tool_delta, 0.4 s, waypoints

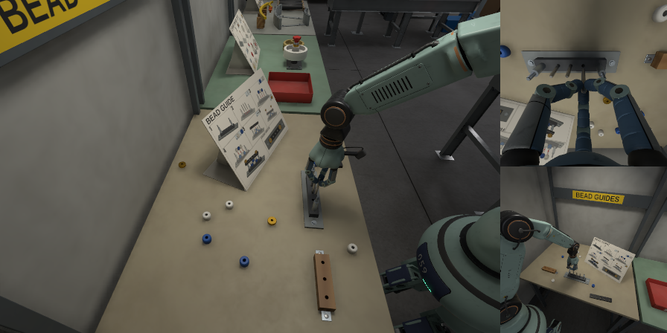R 210 573 506, 0 100 0, -58 0 -82, 3, tips 0 -10 146, 9 5 146, -8 4 146. Base. Camera 703, -1 71 70, 100 1 0

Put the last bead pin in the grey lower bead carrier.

R500499519500500500497t500507497i491495494m509495495
